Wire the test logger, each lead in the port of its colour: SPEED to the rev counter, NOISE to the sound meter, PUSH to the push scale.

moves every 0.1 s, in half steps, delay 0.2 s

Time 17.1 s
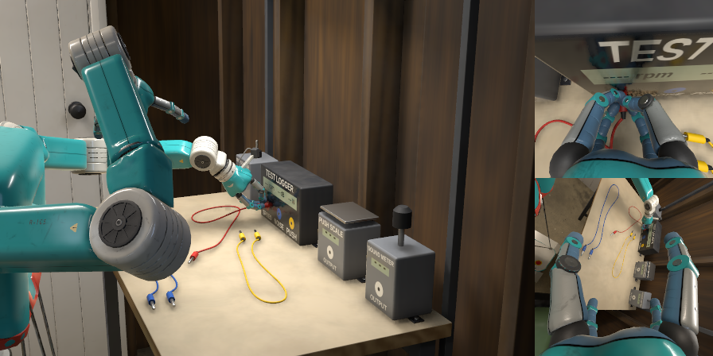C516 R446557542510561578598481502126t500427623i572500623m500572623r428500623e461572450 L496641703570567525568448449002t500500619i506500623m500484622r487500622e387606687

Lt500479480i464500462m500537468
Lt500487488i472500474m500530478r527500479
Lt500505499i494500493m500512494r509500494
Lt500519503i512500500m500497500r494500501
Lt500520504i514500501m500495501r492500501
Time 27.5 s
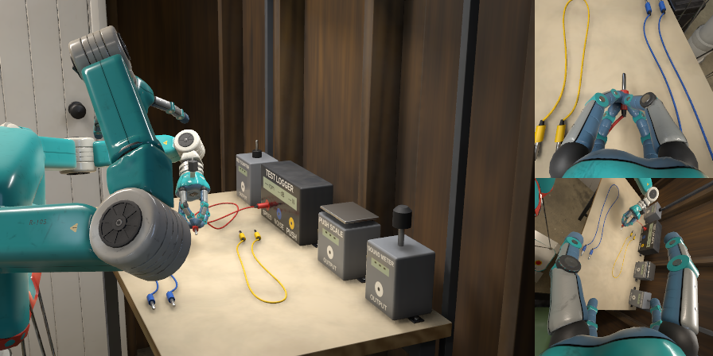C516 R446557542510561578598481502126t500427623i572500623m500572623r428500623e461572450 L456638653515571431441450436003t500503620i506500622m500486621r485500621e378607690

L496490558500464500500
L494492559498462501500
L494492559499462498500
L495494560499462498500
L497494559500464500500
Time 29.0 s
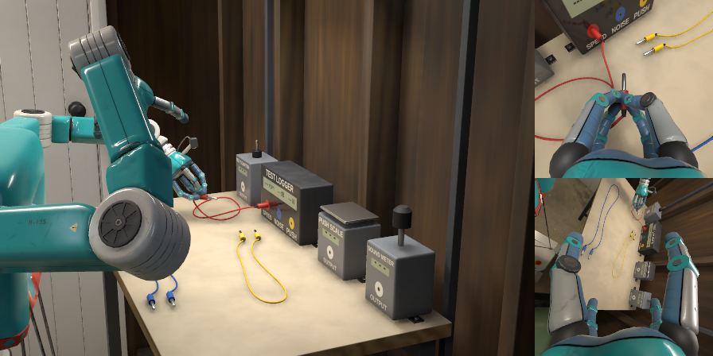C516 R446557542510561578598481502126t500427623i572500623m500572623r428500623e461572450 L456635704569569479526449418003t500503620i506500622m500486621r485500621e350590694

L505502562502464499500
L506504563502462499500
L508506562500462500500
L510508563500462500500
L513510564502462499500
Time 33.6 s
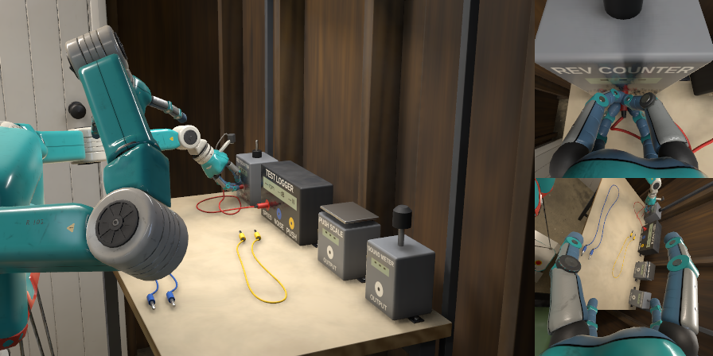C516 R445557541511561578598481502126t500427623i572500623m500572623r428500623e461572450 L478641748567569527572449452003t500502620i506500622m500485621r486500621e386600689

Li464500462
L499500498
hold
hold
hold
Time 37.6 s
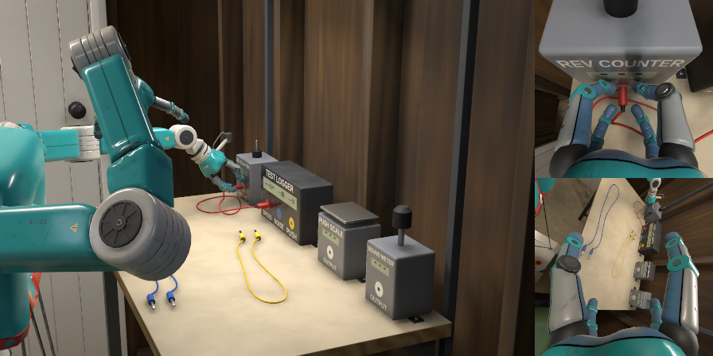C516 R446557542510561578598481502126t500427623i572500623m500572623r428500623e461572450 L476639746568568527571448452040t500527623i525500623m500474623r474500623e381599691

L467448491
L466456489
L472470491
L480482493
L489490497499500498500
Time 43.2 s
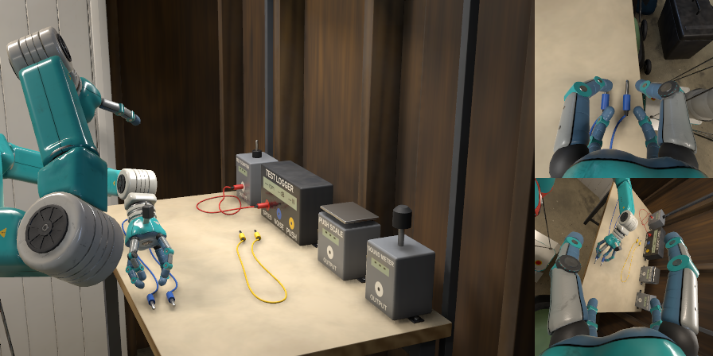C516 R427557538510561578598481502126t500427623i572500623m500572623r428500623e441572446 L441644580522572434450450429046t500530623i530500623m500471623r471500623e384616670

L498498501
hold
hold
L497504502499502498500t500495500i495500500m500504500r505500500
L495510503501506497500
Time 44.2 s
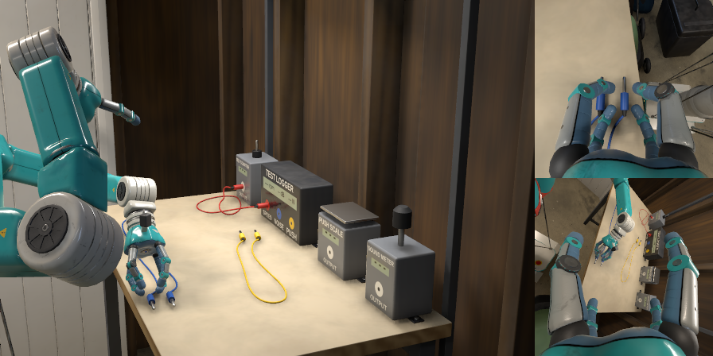C516 R427557538510561578598481502126t500427623i572500623m500572623r428500623e441572446 L440648580521571433447451431035t500524623i524500623m500476623r476500623e382618670

L499508498t500498501i498500501
L499506498t500500503i501500503m500494503r494500503
Lt500497501i498500501
L498504501t500496500i496500500
Lt500495500i495500500
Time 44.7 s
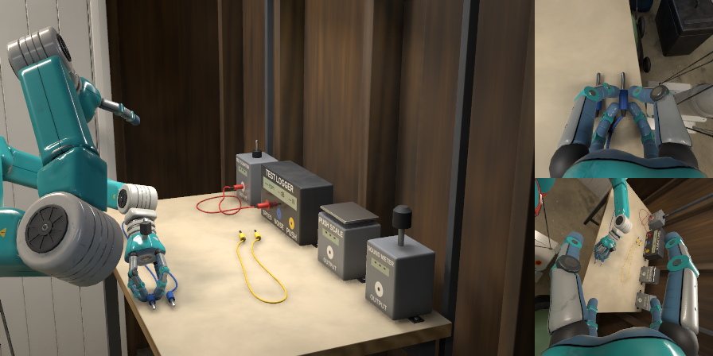C516 R426557538510561578598481502126t500427623i572500623m500572623r428500623e441572446 L440652580521571433446451431023t500518623i517500623m500482622r483500622e382620670

Lt500495500i495500500
Lt500495500i495500500
Lt500495500i495500500
Lt500495500i495500500
Lt500495500i495500500
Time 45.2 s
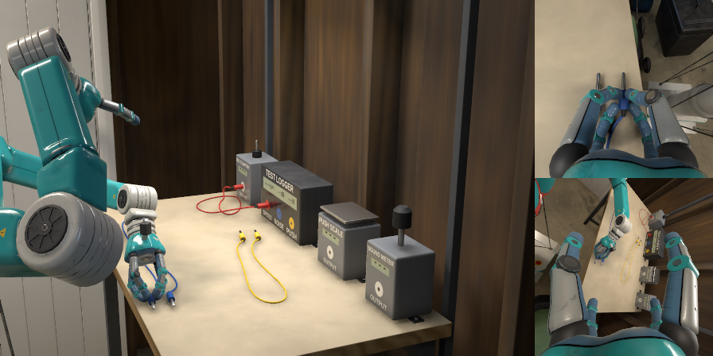C516 R426557538510561578598481502126t500427623i572500623m500572623r428500623e441572446 L440652580521571433446451431016t500511623i511500623m500482622r482500622e381620670

Lt500495500i494500500
Lt500492495i488500493m500509497r509500497
Lt500481486i473500478m500524486r525500486
Lt500481485i473500477m500525485r525500485
L497502499i473500477r523500485
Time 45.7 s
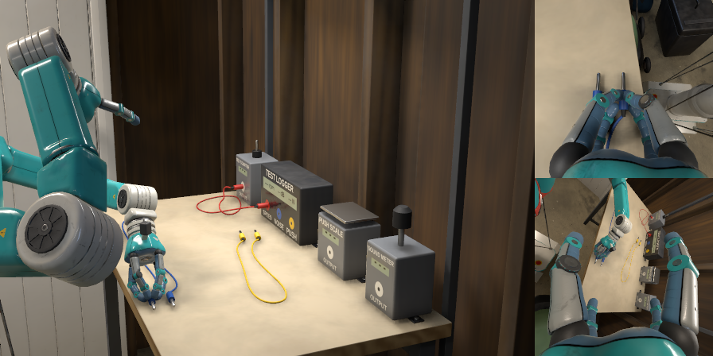C516 R426557538510561578598481502126t500427623i572500623m500572623r428500623e441572446 L440652580521571433446451431011t500506624i507500625m500482622r483500622e381620670

Lt500483487i472500477m500523485r523500484
Lt500483487i471500476m500524484r524500483
Lt500482486i471500475m500525483r525500482
L498498501i470500474m500526483r526500482
L498494501t500481485i469500473m500527482r527500481
L498486501t500480484i468500471m500528480r528500479
L497478499t500480484i468500470m500529479r529500478
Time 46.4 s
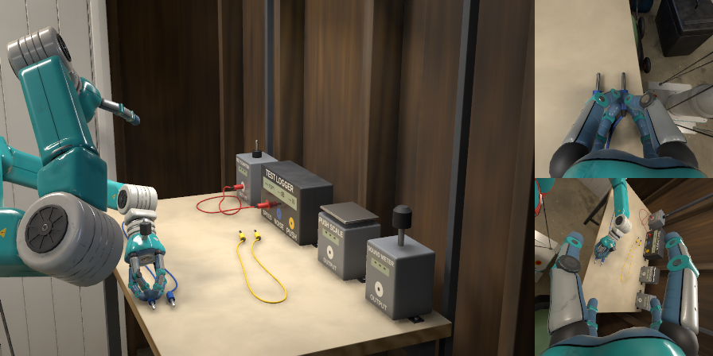C516 R427557538510561578598481502126t500427623i572500623m500572623r428500623e441572446 L440652580521571433446451431004t500503621i506500623m500485621r486500621e381620670

L499472498t500483488i471500476m500525484r525500483
L500472500
L498482501t500484487m500525483
hold
hold
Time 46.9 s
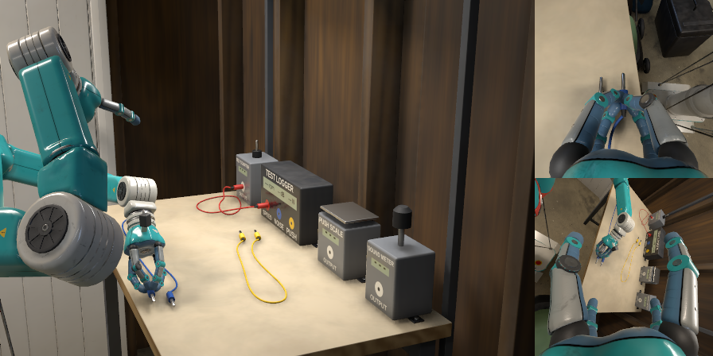C516 R427557538510561578598481502126t500427623i572500623m500572623r428500623e441572446 L440647580521571433446451431004t500502621i506500623m500485621r486500621e383618670

hold
L500488504500496500500t500484488
L504476511500490500500
L509470525500480500500
L515470538500472500500
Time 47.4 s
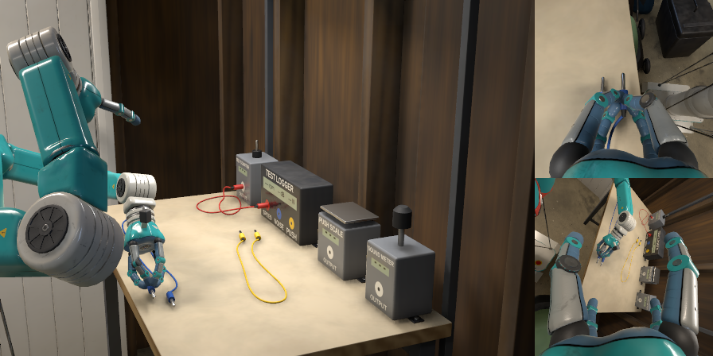C516 R427557538510561578598481502126t500427623i572500623m500572623r428500623e441572446 L440645581522571433448451430004t500502620i506500623m500485621r486500621e383617671

L517474550499468498500
L520478560497466499500
L523482565497464499500
L527484568499464498500
L528486569499464498500
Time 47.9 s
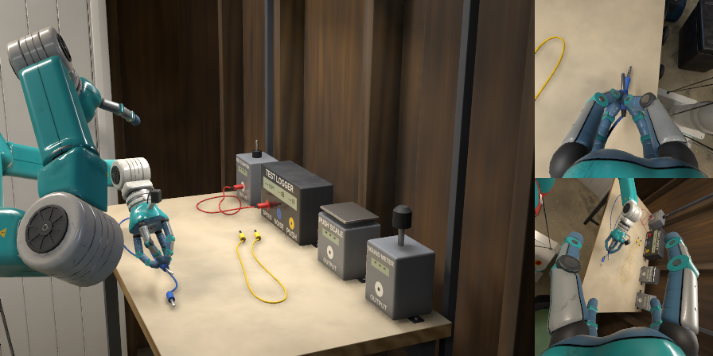C516 R427557538510561578598481502126t500427623i572500623m500572623r428500623e441572446 L445638594540570441469450419004t500502620i506500623m500485621r486500621e377613677

L528488569500462500500
L529492571500462500500
L530492573499464498500
L530494573499464498500
L532494572499464498500
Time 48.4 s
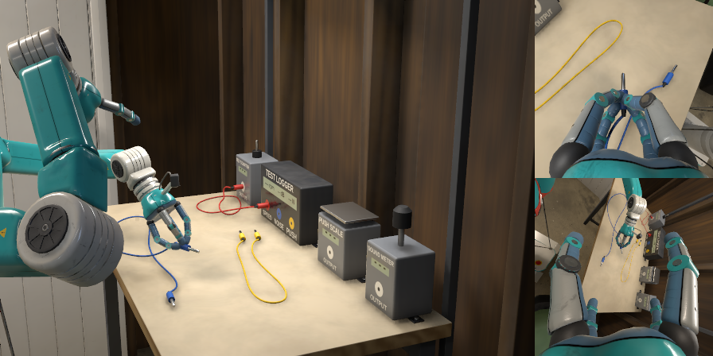C516 R427557538510561578598481502126t500427623i572500623m500572623r428500623e441572446 L454636614558570458499449414004t500502620i506500623m500485621r486500621e369609682

L533496574499464498500
L533498574501464497500
L534498575502462499500
L535498574500462500500
L536500576499464498500
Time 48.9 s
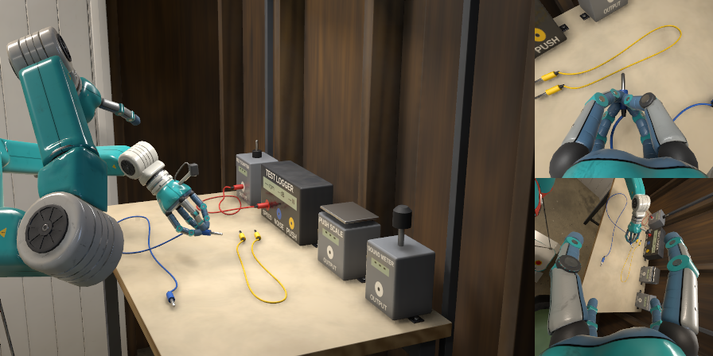C516 R427557538510561578598481502126t500427623i572500623m500572623r428500623e441572446 L463635635570568480527449419004t500502620i506500623m500485621r486500621e365609683

L537502578501464497500
L539504577501464497500
L542504575502464499500
L545508576502464499500t500483486i470500473m500527481r526500481
L548510576501464497500t500484488i471500476m500525483r525500483
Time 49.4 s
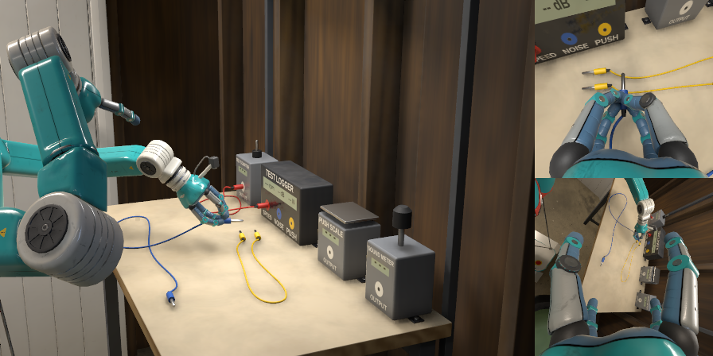C516 R427557538510561578598481502126t500427623i572500623m500572623r428500623e441572446 L474636657574567505552448433004t500502620i506500623m500485621r486500621e368610682

L547514570499468498500t500481485i468500471m500528479r528500479
L544516558500476500500t500479482i466500466m500531475r531500475
L536514539502486499500t500477480i463500462m500534472r534500471
L526510522
L512504509t500479482i465500466m500532475r531500474
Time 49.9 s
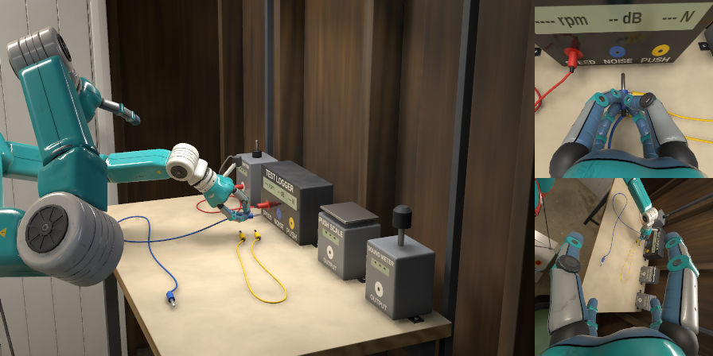C516 R427557538510561578598481501126t500427623i572500623m500572623r428500623e441572446 L487640677570567525569447450003t500502620i506500622m500485621r486500621e378612676

Lt500484488i471500476m500525483r525500483
hold
hold
hold
hold
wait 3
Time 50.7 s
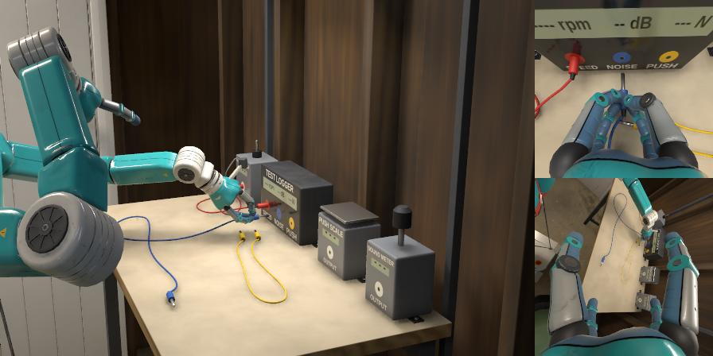C516 R427557538510561578598481502126t500427623i572500623m500572623r428500623e441572446 L490642679570566526569447450003t500502620i506500622m500485621r486500621e381613674

L505496502
L513496506
L518496508
L517496506
L517498506
L516496507
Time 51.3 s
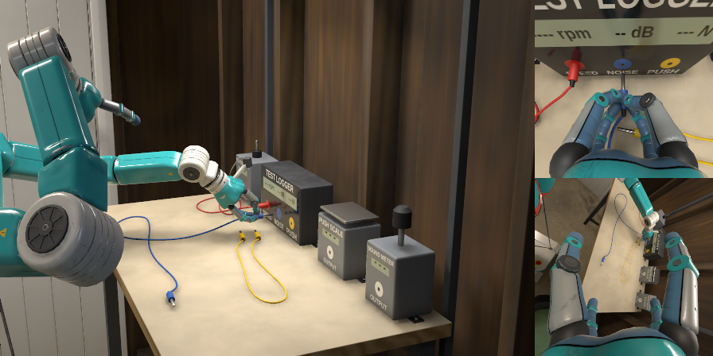C516 R427557538510561578598481502126t500427623i572500623m500572623r428500623e441572446 L493641680570566526569447450003t500502620i506500622m500485621r486500621e383612673

L512498505
L508498502
L505496502
L504496502
L503496501
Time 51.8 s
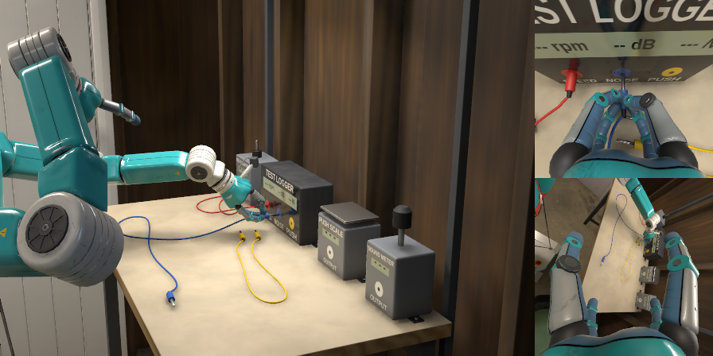C516 R427557538510561578598481502126t500427623i572500623m500572623r428500623e441572446 L497641682570566526569447450003t500502620i506500622m500485621r486500621e387611670

hold
hold
L500498500
L503498501
L508498502
L509496504
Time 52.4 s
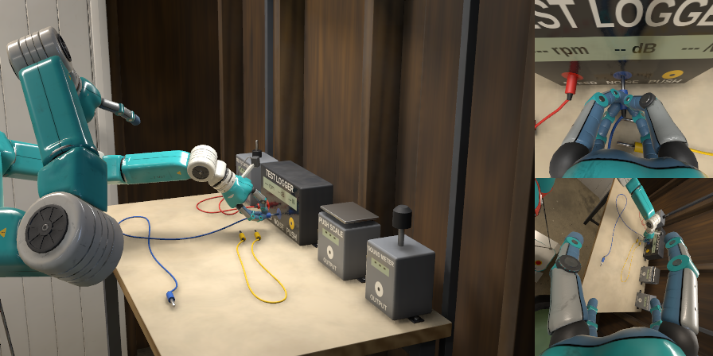C516 R427557538510561578598481502126t500427623i572500623m500572623r428500623e441572446 L497641682570566527569447450003t500502620i506500622m500485621r486500621e388611670

L508496502r525500482
L511498503t500482485i468500471m500528479r528500478
L512498505t500479482i465500466m500531475r531500474
L512498505t500477480i463500462m500534472r534500471
L511498503m500534471
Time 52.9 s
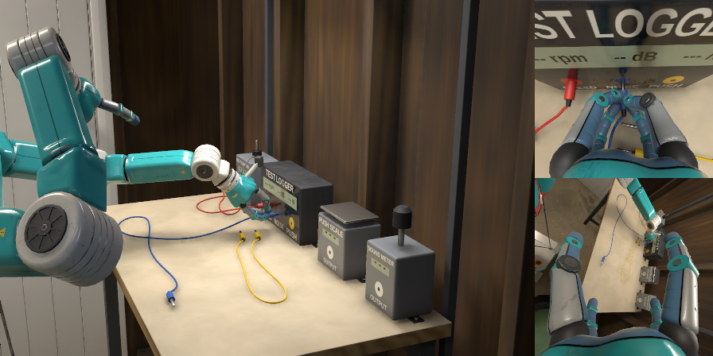C516 R426557538510561578598481502126t500427623i572500623m500572623r428500623e441572446 L500641683570566527569447450003t500502620i506500622m500485621r486500621e390610668

L514498504
L516498505
L517500506
L517500506
L516500505
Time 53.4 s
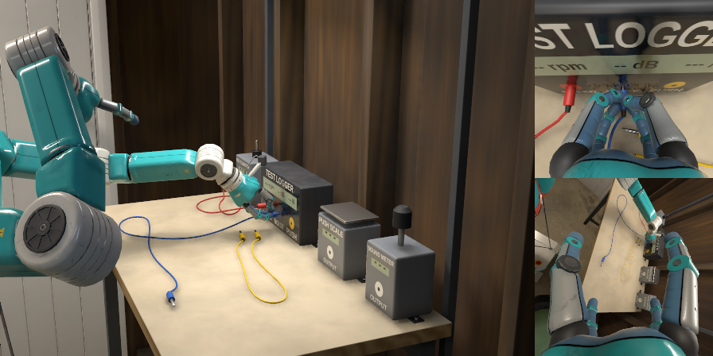C516 R426557538510561578598481502126t500427623i572500623m500572623r428500623e441572446 L502641684570566527569447451003t500501620i506500622m500485621r486500621e393609666

L516500505
L516500505
L519500505
L523500508
L503502501500500500500
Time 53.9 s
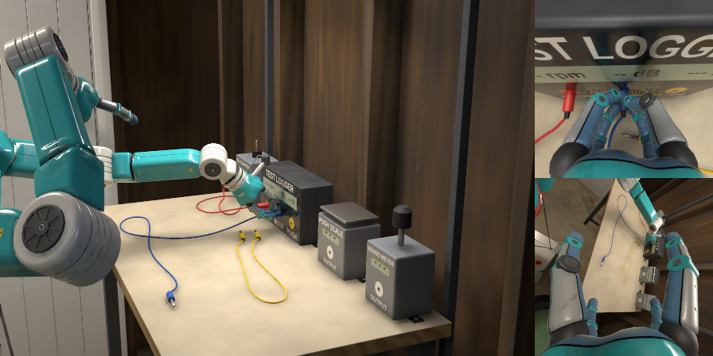C516 R426557537511561578598481502126t500427623i572500623m500572623r428500623e441572446 L504641685569567527569447451003t500501620i506500622m500484621r486500621e395608664

hold
L500502500
hold
hold
hold
